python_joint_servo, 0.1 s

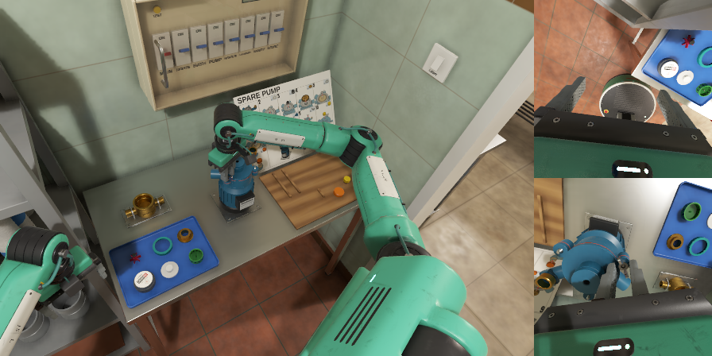R joints 78 53 -69 99 -96 102 41, 599 -323 208, 0 0 -100, -6 100 0, 20. L joints 86 36 -81 97 -92 97 -119, 608 156 205, 0 0 -100, 0 -100 0, 110. Torso joints 632. Base. Camera 155 158 996, 34 -54 -77, -78 -62 9
right.servo_j([1.356, 0.933, -1.208, 1.734, -1.671, 1.773, 0.708])
right.gripper.move(0.020)
left.servo_j([1.508, 0.622, -1.422, 1.687, -1.611, 1.687, -2.083])
left.gripper.move(0.110)
torso.move(0.632)
base.move(0.000, 0.000, 0.000)

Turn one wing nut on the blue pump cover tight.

right.servo_j([1.357, 0.931, -1.209, 1.736, -1.674, 1.774, 0.710])
right.gripper.move(0.000)
